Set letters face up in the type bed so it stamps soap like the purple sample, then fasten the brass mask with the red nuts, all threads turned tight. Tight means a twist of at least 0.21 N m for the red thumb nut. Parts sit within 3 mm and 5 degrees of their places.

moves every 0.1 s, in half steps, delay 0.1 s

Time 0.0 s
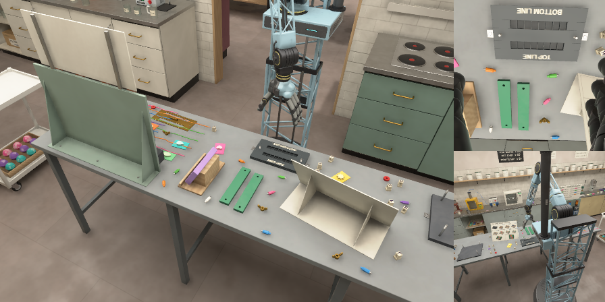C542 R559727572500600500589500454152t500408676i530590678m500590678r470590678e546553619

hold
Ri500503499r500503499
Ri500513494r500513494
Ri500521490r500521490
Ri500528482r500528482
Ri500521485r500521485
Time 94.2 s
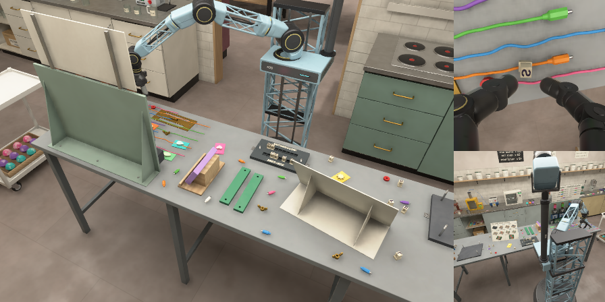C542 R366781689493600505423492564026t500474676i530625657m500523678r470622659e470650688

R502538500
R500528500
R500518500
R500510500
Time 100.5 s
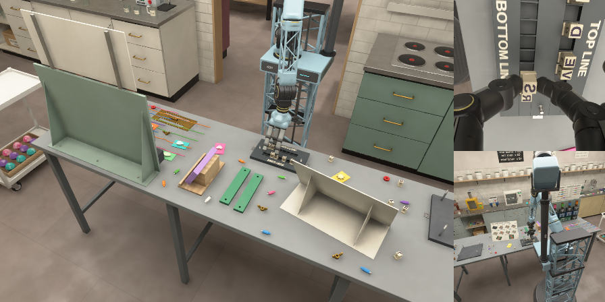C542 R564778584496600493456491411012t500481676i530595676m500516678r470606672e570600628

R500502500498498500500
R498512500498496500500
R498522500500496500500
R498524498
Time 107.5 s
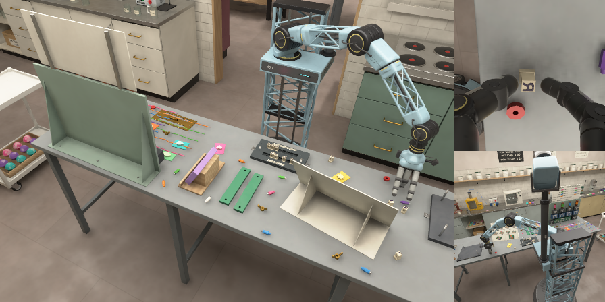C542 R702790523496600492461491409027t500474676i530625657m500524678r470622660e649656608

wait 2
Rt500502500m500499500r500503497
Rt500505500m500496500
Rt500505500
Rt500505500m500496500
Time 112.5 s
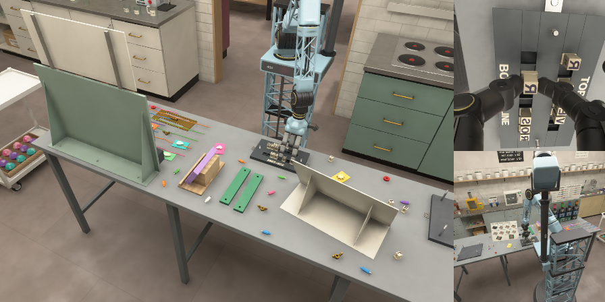C542 R582782574496600493457492410012t500482676i530594676m500518677r470595677e583604622

R500516500
R500512500
R500508502
R500506502
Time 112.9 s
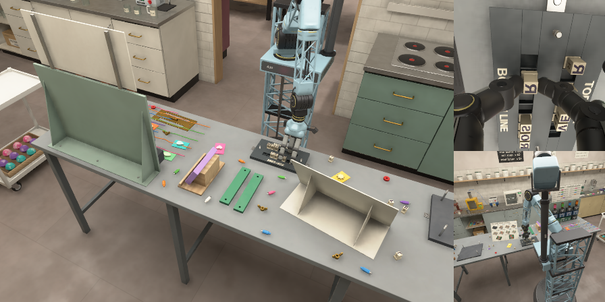C542 R582785574496600492457491410012t500482676i530594676m500518677r470595677e584607619

R500508500
R500510500
R500510500
R500508500
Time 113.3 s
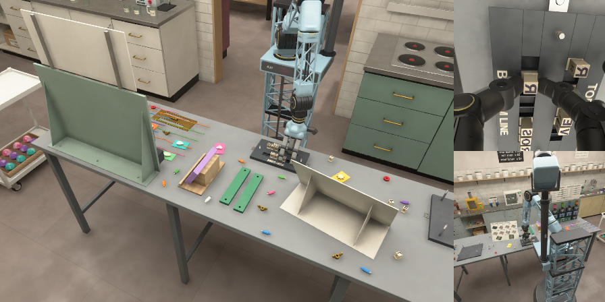C542 R582787575496600492457491410012t500482676i530594676m500518677r470595677e585608618

hold
R498504500
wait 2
Rt500504499m500494499
Rt500499500m500499500
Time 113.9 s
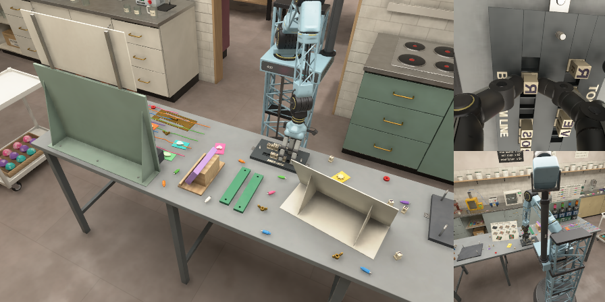C542 R582788575496600493457492410012t500482675i530594676m500518677r470595677e584609617

Rm500501500
hold
Rt500498500m500500499
Rm500500499
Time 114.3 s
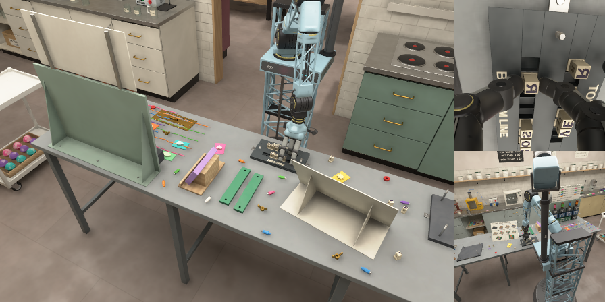C542 R582788575496600493457492410015t500482675i530594676m500520678r470595677e584609617

Rt500494500m500504499
Rt500493501
Rt500492501
Rm500501500
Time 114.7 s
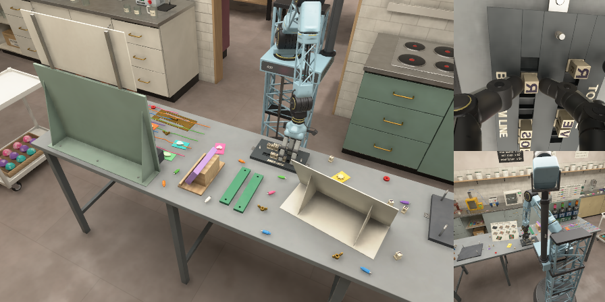C542 R582788574496600492457491410019t500480674i530594676m500522677r470595677e584609617

Rt500493501m500499500
R500502502t500494502
R500492502t500494502
R502478502
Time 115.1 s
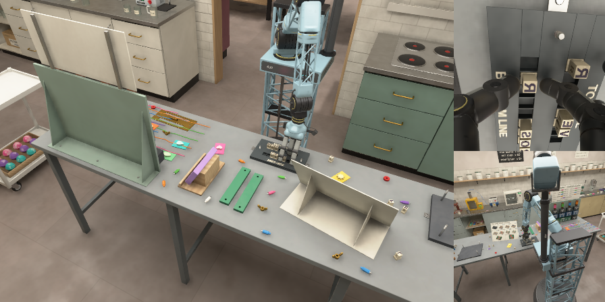C542 R582788574496600492457491410024t500476675i530594676m500523677r470595677e584609617

R506458501500488500500t500498501i500509496m500500501r500509496
R515440499500468500500t500501500i500517491r500517491e470458545
R524440495500448500500i500517491m500501501r500521487
R534456493500428500500i500516490r500519487
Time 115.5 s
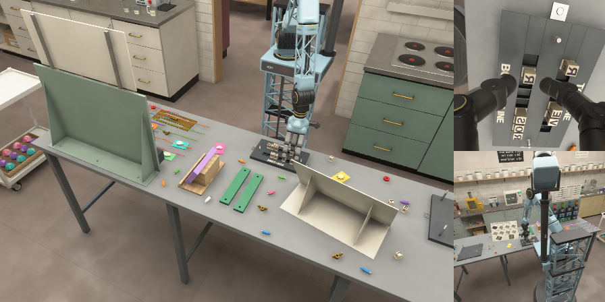C542 R584778574497600491472491404027t500472676i530605671m500523678r470606671e582603623

R542472493500416498500i500515489
R547482492502414498500i500512491r500509492
R547486490502414498500
R552490488500414498500i500503497r500504497
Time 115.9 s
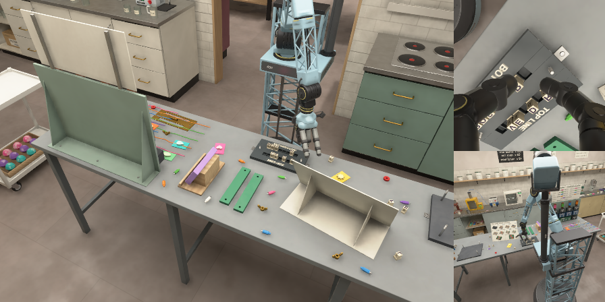C542 R593772573502600492532491406027t500473676i530622659m500523678r470621660e573599628

R552492488500414498500i500502498
R551496490500414498500i500503497
R551498490500414498500i500505496
R551498490500414498500
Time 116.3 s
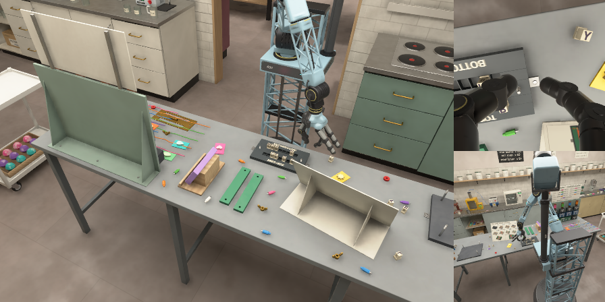C542 R605770570507600495583491445027t500473676i530621660m500523678r470625657e563603625

R552498488500414498500i500503497
R552500488500414500500
R553502489500416500500
R555502491502416498500e471554463
